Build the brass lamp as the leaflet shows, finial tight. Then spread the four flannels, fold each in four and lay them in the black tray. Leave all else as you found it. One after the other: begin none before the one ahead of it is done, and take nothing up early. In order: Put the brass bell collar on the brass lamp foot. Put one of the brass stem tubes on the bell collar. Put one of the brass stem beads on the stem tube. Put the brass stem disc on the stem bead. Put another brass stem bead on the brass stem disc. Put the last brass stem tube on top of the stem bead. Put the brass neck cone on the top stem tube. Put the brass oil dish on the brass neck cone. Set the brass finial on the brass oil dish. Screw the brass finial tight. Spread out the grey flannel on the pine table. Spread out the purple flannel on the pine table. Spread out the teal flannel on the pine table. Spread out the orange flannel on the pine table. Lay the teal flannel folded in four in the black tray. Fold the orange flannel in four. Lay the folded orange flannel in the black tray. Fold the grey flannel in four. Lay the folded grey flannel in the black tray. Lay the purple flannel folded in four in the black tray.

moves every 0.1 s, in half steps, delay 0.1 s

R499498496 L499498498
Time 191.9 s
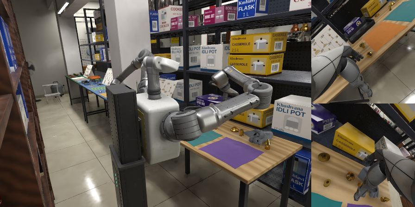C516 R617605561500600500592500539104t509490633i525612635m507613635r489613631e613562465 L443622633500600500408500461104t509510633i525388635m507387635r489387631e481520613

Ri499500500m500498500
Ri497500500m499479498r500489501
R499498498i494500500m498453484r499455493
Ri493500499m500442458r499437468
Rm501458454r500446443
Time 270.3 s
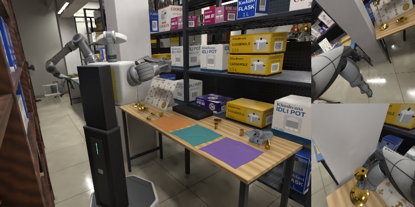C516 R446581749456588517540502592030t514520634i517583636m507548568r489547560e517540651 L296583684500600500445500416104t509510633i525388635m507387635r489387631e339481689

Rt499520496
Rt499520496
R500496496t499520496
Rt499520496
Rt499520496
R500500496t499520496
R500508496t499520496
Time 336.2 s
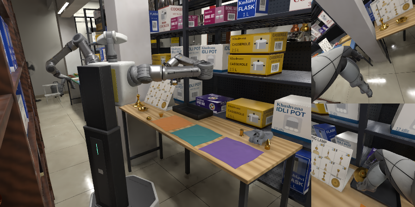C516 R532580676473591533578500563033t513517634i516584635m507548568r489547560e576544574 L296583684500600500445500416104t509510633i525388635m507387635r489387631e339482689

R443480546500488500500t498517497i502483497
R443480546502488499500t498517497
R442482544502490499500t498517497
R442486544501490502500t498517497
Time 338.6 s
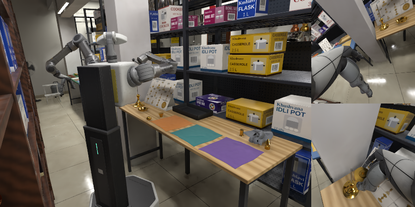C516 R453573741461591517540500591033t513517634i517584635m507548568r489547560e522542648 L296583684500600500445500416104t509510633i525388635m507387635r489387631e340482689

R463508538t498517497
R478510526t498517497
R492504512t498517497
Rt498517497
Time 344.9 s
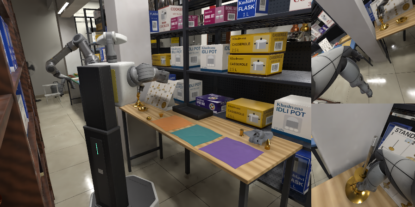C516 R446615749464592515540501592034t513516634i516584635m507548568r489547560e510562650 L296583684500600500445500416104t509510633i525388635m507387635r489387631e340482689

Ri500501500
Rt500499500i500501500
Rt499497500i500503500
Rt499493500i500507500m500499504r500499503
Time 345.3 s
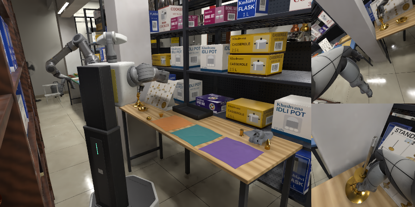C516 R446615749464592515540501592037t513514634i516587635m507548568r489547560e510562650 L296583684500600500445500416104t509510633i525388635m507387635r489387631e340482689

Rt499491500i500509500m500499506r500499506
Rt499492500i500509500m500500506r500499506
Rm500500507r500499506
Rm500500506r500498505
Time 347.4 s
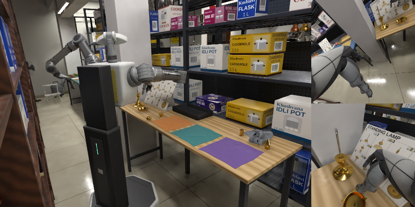C516 R468607714464591521550500587042t512510634i516591635m507547581r489543571e546561629 L296583684500600500445500416104t509510633i525388635m507387635r489387631e339482689

R517514424500512500500
R514520426498514501500
R510526427498514501500
R510526427498514501500
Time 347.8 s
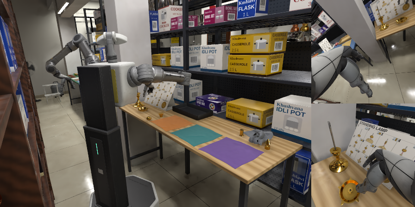C516 R472611699465590525557500582042t512510634i516591635m507547581r489543571e552566621 L296583684500600500445500416104t509510633i525388635m507387635r489387631e340482689

R510526427497516499500
R510526427499516498500
R508528428500516500500
R510528427500516500500
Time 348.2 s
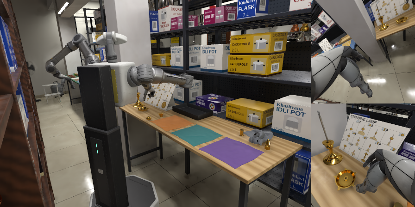C516 R474617684468590529566499575042t512510634i516591635m507547581r489543571e554571616 L296583684500600500445500416104t509510633i525388635m507387635r489387631e340482689

R510526427499516498500
R509526425497516499500
R505526427498514501500e500516489
R504528428500514500500e500494504
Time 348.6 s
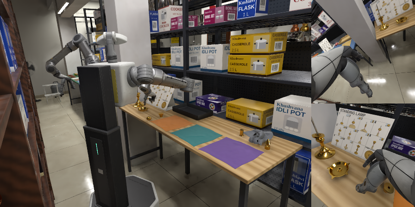C516 R477623668472591532575500566043t512510634i516591635m507547581r489543571e555577612 L296583684500600500445500416104t509510633i525388635m507387635r489387631e340482689

R502528428500514500500e492484518
R499528427497512499500e487486527
R497528428497512499500e479492534
R494528429498512501500e458456573
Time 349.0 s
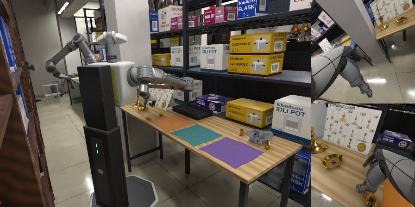C516 R477629653475590535581500559043t512510634i516591635m507547581r489543571e553574616 L296583684500600500445500416104t509510633i525388635m507387635r489387631e340482689

R492532432498510501500e422412619
R499534438497508497500e400416621
R503530454499506496500e416456582
R503524471499504498500e446488543
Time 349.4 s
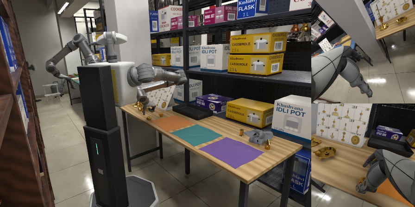C516 R476636639477590537584500554043t512510634i516591635m507547581r489543571e536561637 L296583684500600500445500416104t509510633i525388635m507387635r489387631e340482689

R504516483497502499500e473496519
hold
hold
hold
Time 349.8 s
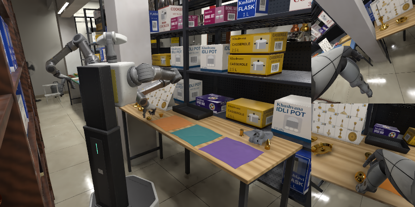C516 R477639637478590536585500552043t512510634i516591635m507547581r489543571e533560640 L297583684500600500445500416104t509510633i525388635m507387635r489387631e340482689

hold
hold
hold
R501500497
hold
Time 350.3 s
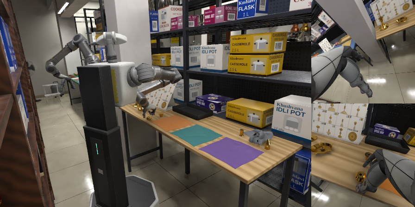C516 R477639637478591536585500552043t512510634i516591635m507547581r489543571e533560640 L296583684500600500445500416104t509510633i525388635m507387635r489387631e340482689

R499500498
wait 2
R501504497e495496504
R502508499e485490510
R501514502e481492512
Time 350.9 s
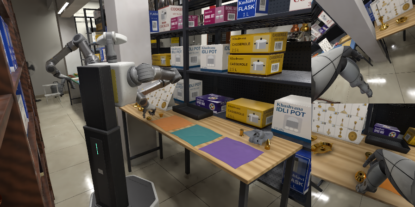C516 R477640637478591536585500552043t512510634i516591635m507547581r489543571e531560641 L296583684500600500445500416104t509510633i525388635m507387635r489387631e340482689

R501518502e481494512
R501518502e484498508
R501518502e483496511
R500516500e483496511
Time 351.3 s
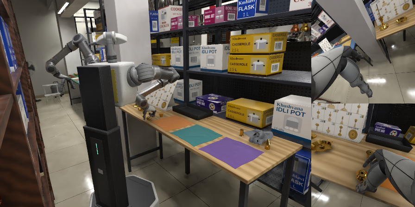C516 R477644638478591536585500552043t512510634i516591635m507547581r489543571e527559643 L296583684500600500445500416104t509510633i525388635m507387635r489387631e340482689

R500510500e485494510
R501504497e490494506
R501500497
hold
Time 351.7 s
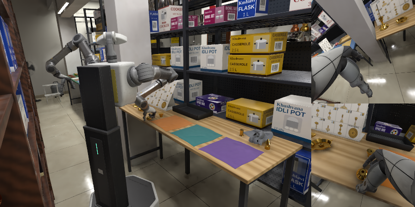C516 R477646638478591536585500552043t512510634i516591635m507547581r489543571e525559645 L296583684500600500445500416104t509510633i525388635m507387635r489387631e340482689

hold
Rt500501500i500498500
Rt501504500i500495500e493494505
Re488490509
Ri500495500
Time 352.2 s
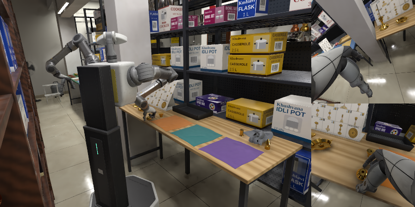C516 R477646638478591536585500552039t512512634i516588635m507547581r489543571e524558646 L296583684500600500445500416104t509510633i525388635m507387635r489387631e340482689

Rt501503500i500495500
Ri500495500
Ri500495500
Rt501502500i500495500
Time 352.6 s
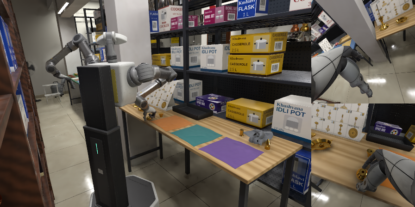C516 R477646638478591536585500552033t513516634i516582636m507547581r489543571e524558646 L296583684500600500445500416104t509510633i525388635m507387635r489387631e340482689

Rt501503500i500495500
Rt501503500i500495500
Rt501504501i499500500
Ri500501500
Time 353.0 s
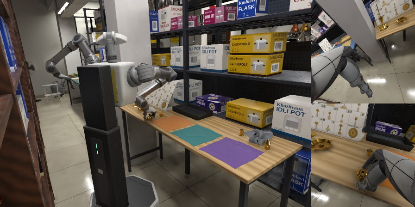C516 R477646639478591536585500552027t513519634i516577636m507547581r489543571e524558646 L296583684500600500445500416104t509510633i525388635m507387635r489387631e340482689

Rt501504500
Rt501506500
Rt501506500
Rt500503499i500496499m500500499
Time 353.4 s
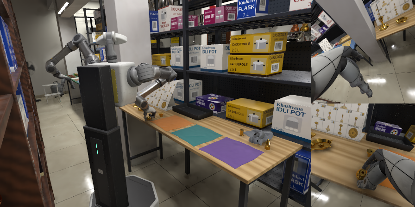C516 R477646638478591536585500552023t514523634i517579636m507547581r489543571e524558646 L296583684500600500445500416104t509510633i525388635m507387635r489387631e340482689

Rt501508498i501489498m500500497r500500498
Rt501514496i502483496m500500496r500500497
Rt501517496i502483496r500500497
Rt501517496i502483496m500500497r500500497
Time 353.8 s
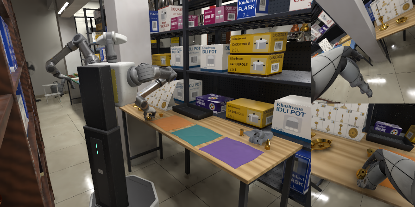C516 R477646639478591536585500552021t514525634i517577635m507547577r489543569e524558646 L296583684500600500445500416104t509510633i525388635m507387635r489387631e340482689

Rt501517496m500500497r500500497
Rt501516496m500500497r500500497
Rt501516496m500500497r500500497
Rt501516496m500500497r500501497
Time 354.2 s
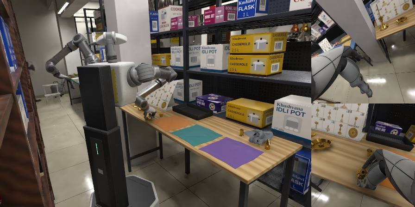C516 R477646638478591536585500552020t514525634i517576635m507547574r489543566e524558646 L296583684500600500445500416104t509510633i525388635m507387635r489387631e340482689

Rt501516496m500500497r500501497
Rt501516496m500500497r500501497
Rt501516496m500501497r500501498
Rt501516496
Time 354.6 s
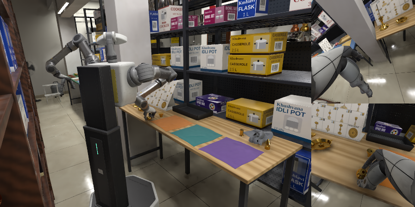C516 R477646639478591536585500552020t514525634i517576635m507547570r489545562e524558646 L296583684500600500445500416104t509510633i525388635m507387635r489387631e340482689

Rt501516496m500501498r500502499
Rt501516496m500501499
Rt501516496
Rt501516496
Rt501516496
Rt501516497
Rt501516497
Rt501516496
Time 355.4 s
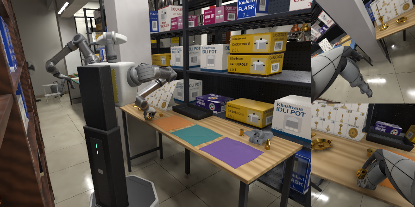C516 R477646639478591536585500552021t514525634i517576635m507549568r489547560e524558646 L296583684500600500445500416104t509510633i525388635m507387635r489387631e340482689

Rt501517496
Rt501517496
Rt501517496
R501494497t501517496
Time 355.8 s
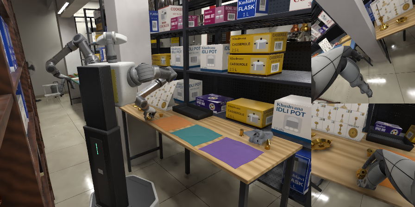C516 R477646639478591536585500552021t514525634i517576635m507549568r489547560e524558646 L296583684500600500445500416104t509510633i525388635m507387635r489387631e340482689

R502490499t501517496
R501486502t501517496
R500480504t501517496
R500476506t501517496e492468507
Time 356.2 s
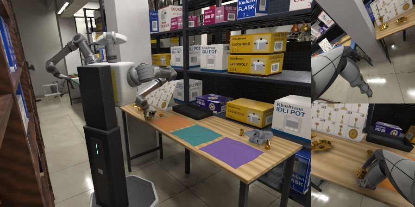C516 R477643639478591536585500552021t514525634i517576635m507549568r489547560e524555646 L296583684500600500445500416104t509510633i525388635m507387635r489387631e340482689

R500476506t501517496e487462511
R500478506t501517496e487464510
R500482504t501517496e482468509
R501488502t501517496e488476507
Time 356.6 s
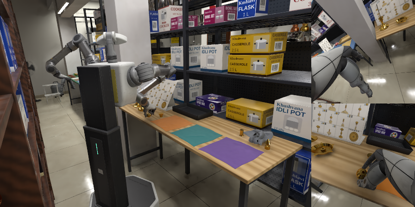C516 R477639641478591536585500552021t514525634i517576635m507549568r489547560e521548648 L296583684500600500445500416104t509510633i525388635m507387635r489387631e340482689

Rt501517496e493488503
Rt501517496
Rt501517496
Rt501517496
R500492504t501517496
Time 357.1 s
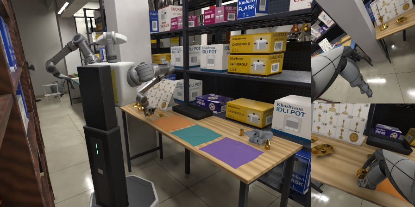C516 R477639641478591536585500552021t514525634i517576635m507549568r489547560e520547649 L296583684500600500445500416104t509510633i525388635m507387635r489387631e340482689

R498482518499496498500t501517496
R498470533497492499500t501517496
R498460550497490499500t501517496
R498452559497488499500t501517496
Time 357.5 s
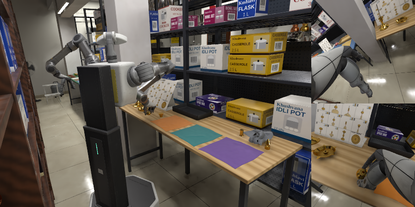C516 R476635647477591534583500556021t514525634i517576635m507549568r489547560e521535648 L296583684500600500445500416104t509510633i525388635m507387635r489387631e340482689

R496450560497486499500t501517496
R496450560497486499500t501517496
R498450561497486499500t501517496
R496448562497486499500t501517496
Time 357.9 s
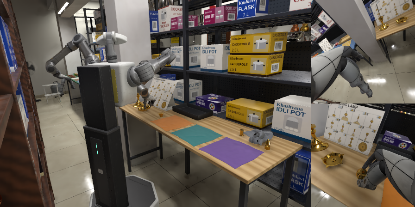C516 R475625661475592529577500564021t514525634i517576635m507549568r489547560e523516644 L296583684500600500445500416104t509510633i525388635m507387635r489387631e340482689

R496448560498488501500t501517496
R495450558500488500500t501516496e497436475
R491450559500488500500t501516496e489442478
R489450560500488500500t501517496e492450480
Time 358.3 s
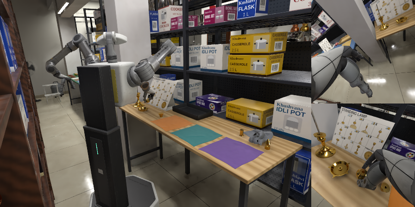C516 R474614675473593526571501571021t514525634i517576635m507549568r489547560e523501638 L296583684500600500445500416104t509510633i525388635m507387635r489387631e340482689

R489450560501488502500t501517496e496460480
R491450559501490502500t501517496e493460481
R491450559500490500500t501516496
R489450560502488499500t501516496
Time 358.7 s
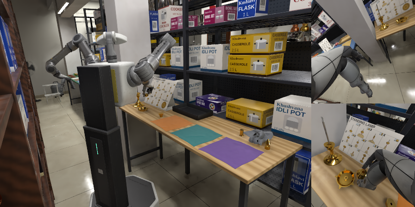C516 R471604688471593523565502576021t514525634i517576635m507549568r489547560e521492634 L296583684500600500445500416104t509510633i525388635m507387635r489387631e340482689

R489450558503488501500t501517496
R490450558501488502500t501517496
R491450559500490500500t501516496
R491452559500490500500t501516496
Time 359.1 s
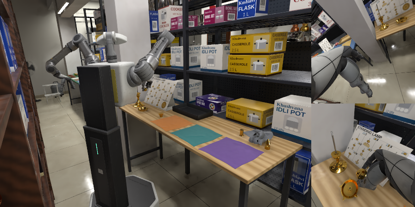C516 R469594702469593520558501582021t514525634i517576635m507549568r489547560e518487632 L296583684500600500445500416104t509510633i525388635m507387635r489387631e340482689

R491450559503488501500t501516496
R490450558503488501500t501517496
R490452558501490502500t501517496
R489452558501490502500t501516496
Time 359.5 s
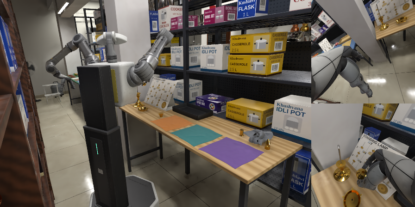C516 R466583716468593518551501586021t514525634i517576635m507549568r489547560e518487633 L296583684500600500445500416104t509510633i525388635m507387635r489387631e340482689

R489452558502488499500t501516496
R482460557502490499500t501516496
R473472556501492502500t501516496
R462484556501494502500t501516496e470538538
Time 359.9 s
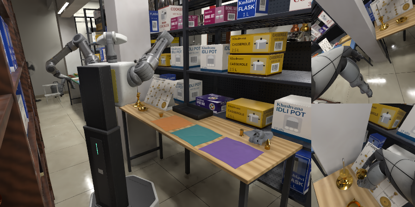C516 R462575729467593515544502590021t514525634i517576635m507549568r489547560e517493637 L296583684500600500445500416104t509510633i525388635m507387635r489387631e340482689

R453494555503496501500t501516496
R448500553t501516496
R449504550502498499500t501516496
R457508543t501516496
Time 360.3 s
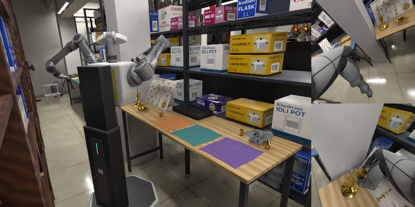C516 R452574742466593513541502591021t514525634i517576635m507549568r489547560e507501646 L296583684500600500445500416104t509510633i525388635m507387635r489387631e340482689

R469510530503498501500t501516496
R482510516t501516496
Rt501516496
Rt501516496
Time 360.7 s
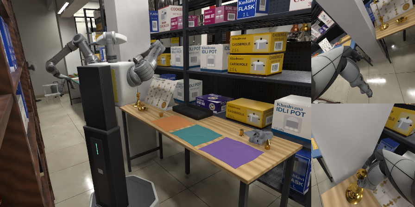C516 R446576749466593513540502592021t514525634i517576635m507549568r489547560e502506649 L296583684500600500445500416104t509510633i525388635m507387635r489387631e340482689

Rt501516496
Rt501516496
R499500498t501516496
R499504498502500499500t501516496
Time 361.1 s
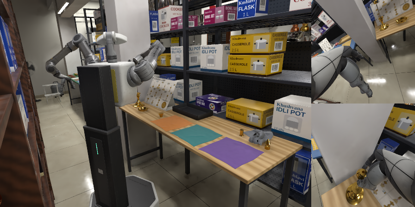C516 R446576749465593514540501592021t514525634i517576635m507549568r489547560e502506649 L296583684500600500445500416104t509510633i525388635m507387635r489387631e340482689

R500504496t501516496
R500500496502500499500t501516497
Rt501516497
Rt501516496
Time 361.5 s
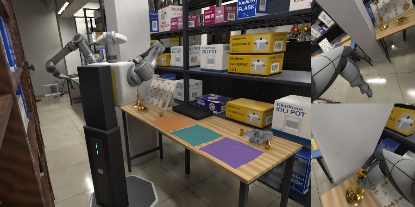C516 R446578749466593515540500592022t514525634i517576635m507549568r489547560e502506649 L296583684500600500445500416104t509510633i525388635m507387635r489387631e340482689

Rt501517496
R502498495t501517496
R502500495t501517496
R502502495t501517496
